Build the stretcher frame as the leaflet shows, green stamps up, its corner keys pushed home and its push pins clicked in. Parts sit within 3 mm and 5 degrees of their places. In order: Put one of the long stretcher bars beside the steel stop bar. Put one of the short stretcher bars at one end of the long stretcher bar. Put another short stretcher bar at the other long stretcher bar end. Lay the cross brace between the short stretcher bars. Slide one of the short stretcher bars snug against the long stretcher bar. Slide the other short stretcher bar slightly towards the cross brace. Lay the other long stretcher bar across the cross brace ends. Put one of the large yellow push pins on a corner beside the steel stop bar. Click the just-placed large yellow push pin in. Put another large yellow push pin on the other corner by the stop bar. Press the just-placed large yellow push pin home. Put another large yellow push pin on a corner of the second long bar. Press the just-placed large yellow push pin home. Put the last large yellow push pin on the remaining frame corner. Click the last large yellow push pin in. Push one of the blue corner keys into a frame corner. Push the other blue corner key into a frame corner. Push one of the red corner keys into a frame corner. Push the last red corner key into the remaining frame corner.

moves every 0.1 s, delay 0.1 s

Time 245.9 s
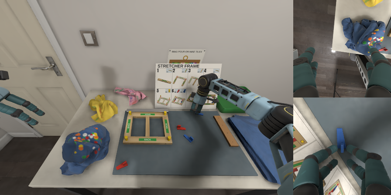C541 R577627365500600500453500412018t519483631i519517631m481518631r481482631e600564291 L395566300500600500599500514112t519566631i519434631m481434631r481566631e373542233

Rt500505500i500496500m500495500r500506500
Rt500505500i500496500m500495500r500506500
Rt500505500i500496500m500495500r500506500
Rt500505500i500496500m500495500r500506500
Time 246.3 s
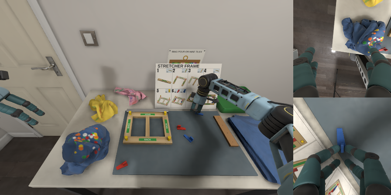C541 R577627365500600500453500412007t519489631i519513631m481512631r481489631e600564291 L395566300500600500599500514112t519566631i519434631m481434631r481566631e373542233

Rt500503500i500498500m500495500r500505500
Rt500499500i500501500m500495500
Rt500506497i500491496m500492496r500508496
Rt500512494i500482491m500484491r500517490
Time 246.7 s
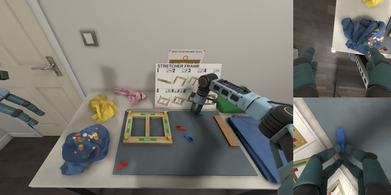C541 R577627365500600500453500412004t519491632i519512631m481508632r481494632e600564291 L395566300500600500599500514112t519566631i519434631m481434631r481566631e373542233

Rt500516492i500476487m500478486r500523485
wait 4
R499500498
hold
hold
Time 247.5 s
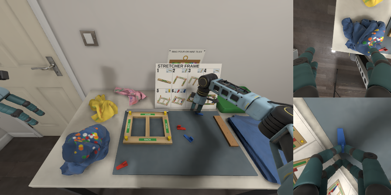C541 R577627364500600500453500412000t519493630i519510630m481506630r481496630e600564291 L395566300500600500599500514112t519566631i519434631m481434631r481566631e373542233

R500499499
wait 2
R500490499
R497481498500502500500
R488476493500507500500
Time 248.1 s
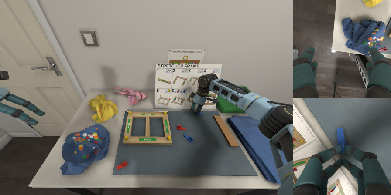C541 R577626364500600500453500412000t519493630i519510630m481506630r481496630e600563291 L395566300500600500599500514112t519566631i519434631m481434631r481566631e373542233

R478477487500512500500
R467483482500518500500e502494499
R460490478500521500500e500496501
R456496476499524501500
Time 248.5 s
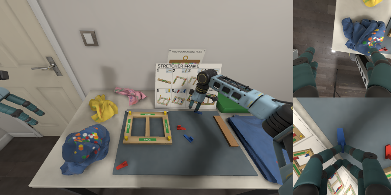C541 R571619361500600501443501418000t519493630i519510630m481506630r481496630e602561291 L395566300500600500599500514112t519566631i519434631m481434631r481566631e373542233

R455499476499524501500
R455499476499525501500
R455499476500525501500
R455499475500525501500
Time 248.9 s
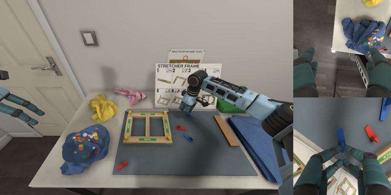C541 R556618354500600500423501436000t519493630i519510630m481506630r481496630e601561291 L395566300500600500599500514112t519566631i519434631m481434631r481566631e373542233

R455500475500525501500
R454500475499524500500
R455500476499525500500e482503512
R455500476499525501500
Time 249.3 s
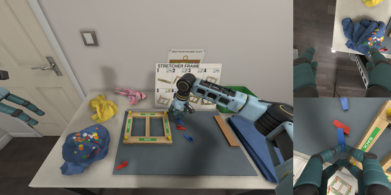C541 R541618346500600501408501461000t519493630i519510630m481506630r481496630e597563294 L395565300500600500599500514112t519566631i519434631m481434631r481566631e373542233

R456500476500524501500
R460500478500522501500
R466502481500519501500
R477506487500513501500
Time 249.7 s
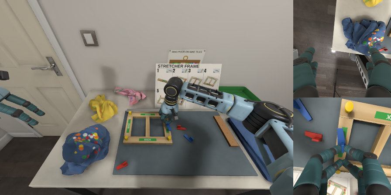C541 R526618338501600500401501488000t519493630i519510630m481506630r481496630e591565298 L395566300500600500599500514112t519566631i519434631m481434631r481566631e373542233

R487509492500508500500
R495508496
hold
R500501499500500501500
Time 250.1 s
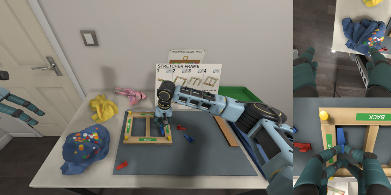C541 R520621335501600500400501500000t519493630i519510630m481506630r481496630e587567299 L395566300500600500599500514112t519566631i519434631m481434631r481566631e373542233

hold
hold
R501500499
R502503499499500500500
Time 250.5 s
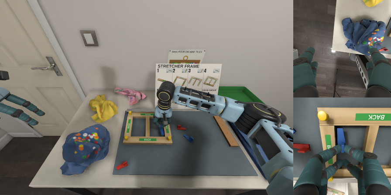C541 R519621335500600500400500500000t519493630i519510630m481506630r481496630e587567299 L395566300500600500599500514112t519566631i519434631m481434631r481566631e373542233

R503507499499500499500
R504510498498500499500
R504511495
R503509491
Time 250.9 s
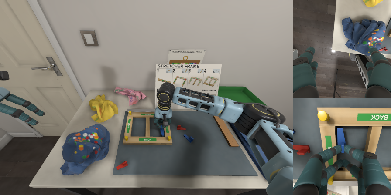C541 R520624335501600499400501500000t519493630i519510630m481506630r481496630e587568299 L395566300500600500599500514112t519566631i519434631m481434631r481566631e373542233

R503505486
R502502485
R502500486
R501500489
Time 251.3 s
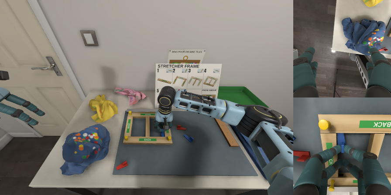C541 R521625331501600498400501500000t519493630i519510630m481506630r481496630e589569298 L395566300500600500599500514112t519566631i519434631m481434631r481566631e373542233

hold
hold
hold
hold
Rt500507497i500488495m500489495r500511495
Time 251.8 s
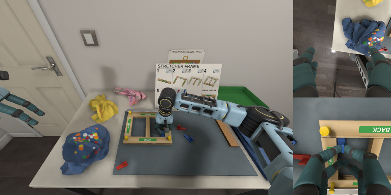C541 R521626329501600498400501500000t519493630i519510630m481506630r481496630e590569297 L395566300500600500599500514112t519566631i519434631m481434631r481566631e373542233

Rt500499500i500499500m500501500r500501500
Rt500498500i500502500m500502500r500498500
Rt500496500i500504500m500504500r500496500
Rt500493500i500508500m500507500r500490500
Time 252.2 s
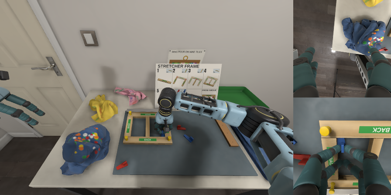C541 R521626329501600498400501500004t519491631i519512631m481508631r481494631e590569297 L395566300500600500599500514112t519566631i519434631m481434631r481566631e373542233

Rt500493500i500508500m500507500
Ri500502500r500493500
Rm500503500
R501495499
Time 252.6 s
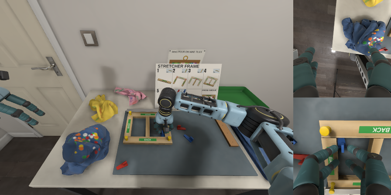C541 R521626329501600498400501500017t519484631i519518631m481515631r481485631e590569297 L395566300500600500599500514112t519566631i519434631m481434631r481566631e373542233

R501488499
R507482497501497500500
R517480493501493500500
R529483487500488500500t500499500i500501500m500501500r500499500
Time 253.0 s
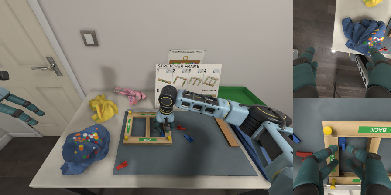C541 R522622328501600499400501498016t519484631i519516631m481516631r481484631e590568297 L395566300500600500599500514112t519566631i519434631m481434631r481566631e373542233

R541488482500484500500e537486477
R548494479500481500500m500501500r500499500
R552497478500479500500
R553499477500478501500
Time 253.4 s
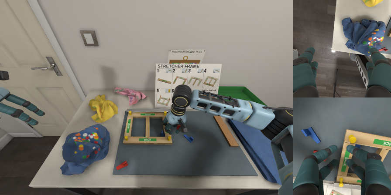C541 R535618323501600500402501480018t519483631i519517631m481517631r481483631e601564291 L395566300500600500599500514112t519566631i519434631m481434631r481566631e373542233

R553500477500478500500
R551500478500479500500
R546500480500481500500
R536502484499485500500
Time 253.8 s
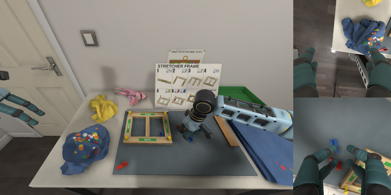C541 R552618316500600500410500456018t519483631i519517631m481517631r481483631e615560276 L395566300500600500599500514112t519566631i519434631m481434631r481566631e373542233

R525504489499490500500
R514505493499494500500
hold
hold
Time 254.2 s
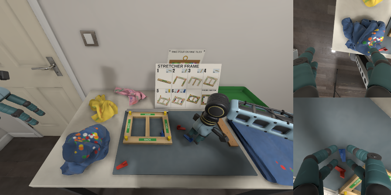C541 R560619313499600499416499446018t519483631i519517631m481517631r481483631e620557266 L395566300500600500599500514112t519566631i519434631m481434631r481566631e373542234

R501500499
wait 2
R500508500501499499500
R500516501501497499500
R500521501
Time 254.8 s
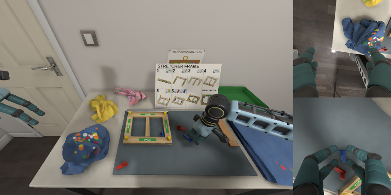C541 R560621313500600500416500445018t519483631i519517631m481517631r481483631e620557266 L395566300500600500599500514112t519566631i519434631m481434631r481566631e373542234

R500519500
R500512499
hold
hold
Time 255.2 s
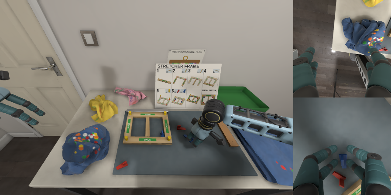C541 R560627313500600500418500443018t519483631i519517631m481517631r481483631e620559267 L395566300500600500599500514112t519566631i519434631m481434631r481566631e373542233

R500500499t500504500i500495500m500495500r500505500
hold
Rt500504500r500505500
Rt500504500i500495500m500495500r500505500
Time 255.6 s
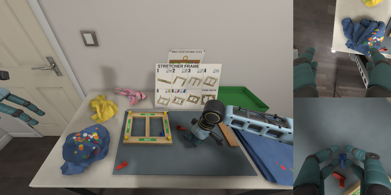C541 R560627313500600500418500443011t519486631i519514631m481513631r481487631e620559267 L395566300500600500599500514112t519566631i519434631m481434631r481566631e373542234

Rt500504500i500495500m500495500r500505500
Rt500504500m500495500r500505500
Rt500504500i500495500m500498500r500503500
Rt500504500i500495500m500500499r500500499
